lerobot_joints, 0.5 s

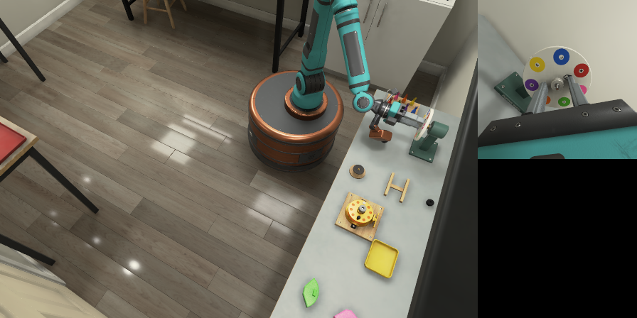R joints 47 -6 134 122 55 -31, 585 -343 935, 100 -7 -1, -1 -30 95, 40. Base. Camera 330 -1342 1952, -26 46 -85, 89 45 -3
{"j1.pos": 47.4, "j2.pos": -6.2, "j3.pos": 133.7, "j4.pos": 122.4, "j5.pos": 54.8, "j6.pos": -30.6, "grip.pos": 36, "forward.pos": 0.0, "left.pos": 0.0, "turn_left.pos": 0.0}

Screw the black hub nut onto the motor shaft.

{"j1.pos": 50.1, "j2.pos": -8.3, "j3.pos": 135.2, "j4.pos": 119.5, "j5.pos": 56.1, "j6.pos": -28.9, "grip.pos": 36, "forward.pos": 0.2, "left.pos": 0.0, "turn_left.pos": 0.0}
